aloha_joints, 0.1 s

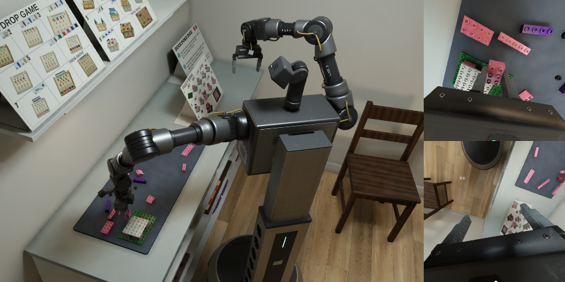R joints 155 -14 -133 84 -25 67 -155, 453 61 1298, 0 0 -100, 0 100 0, 110. L joints 58 120 -115 104 -35 4 -35, 32 691 875, 0 1 -100, 96 -29 -1, 31. Torso joints 787. Base. Camera -1102 649 2266, 73 -21 -66, -22 -97 6
[1.007, 2.093, -2.016, 1.815, -0.603, 0.063, -0.608, 0.28, 2.701, -0.247, -2.316, 1.462, -0.435, 1.172, -2.704, 1.00, 0.787, 0.000, 0.000, 0.000]

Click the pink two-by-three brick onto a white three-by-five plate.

[0.979, 2.133, -2.038, 1.950, -0.562, -0.020, -0.711, 0.00, 2.701, -0.247, -2.316, 1.462, -0.435, 1.171, -2.704, 1.00, 0.788, 0.000, 0.000, 0.000]
